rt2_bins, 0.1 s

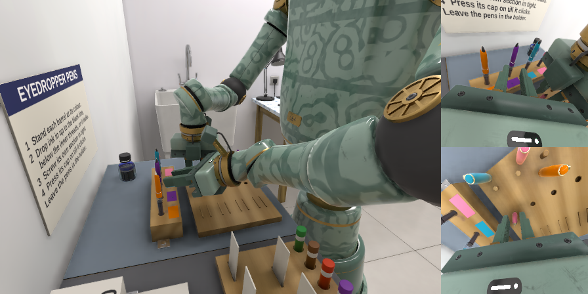R 376 -48 45, -1 0 -100, -96 29 0, 22. L 437 18 96, 76 -55 -34, -58 -81 0, 24. Base. Camera 451 496 367, -23 -89 -39, -97 25 0

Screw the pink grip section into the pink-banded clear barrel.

0 128 128 128 128 128 128 204 128 128 128 128 128 128 200 128 128 128
